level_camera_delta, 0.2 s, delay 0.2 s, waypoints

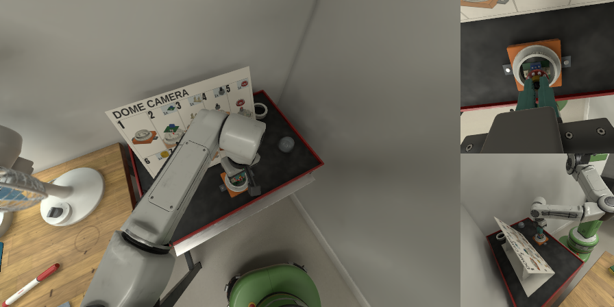R 27 481 162, 0 100 0, 87 0 49, 9. Base. Head -11 64. Camera 572, 0 90 44, 100 0 0

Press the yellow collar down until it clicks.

R500498500500500500501 B500500500 E500500
